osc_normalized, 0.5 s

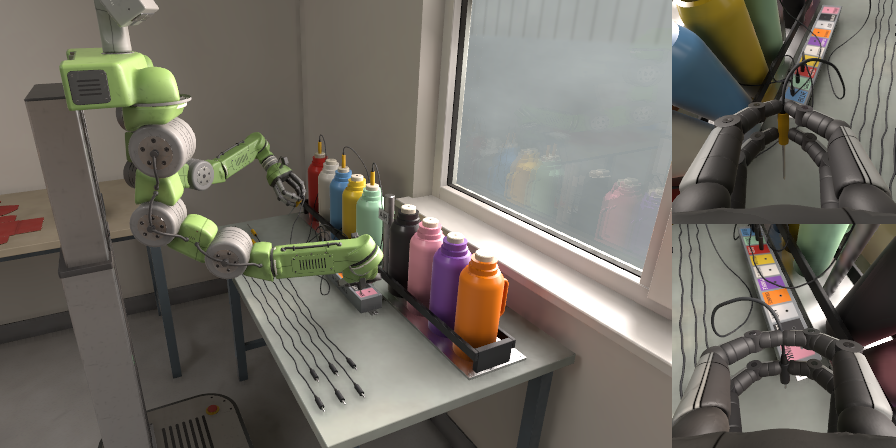R 543 -199 109, 31 69 -66, 94 -31 11, 0, tips 19 -6 129, 18 4 130, -18 10 128, -18 -10 128. L 551 280 180, 35 -65 -67, -93 -35 -15, 2, tips 18 7 146, 18 -10 146, -18 -13 147, -18 12 146. Base. Camera -20 -1279 791, 39 83 -39, 91 -42 -1

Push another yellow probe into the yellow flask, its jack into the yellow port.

[0.181, 0.321, 0.319, 0.538, -0.165, -0.160, 1.00, 0.000, 0.000, 0.000, 0.000, 0.000, 0.000, 0.000, 0.000, 0.000, 0.000, 0.000, 0.000, 0.186, -0.183, 0.608, -0.516, -0.190, 0.197, 1.00, 0.000, 0.000, 0.000, 0.000, 0.000, 0.000, 0.000, 0.000, 0.000, 0.000, 0.000, 0.000, 0.000, 0.000, 0.000]
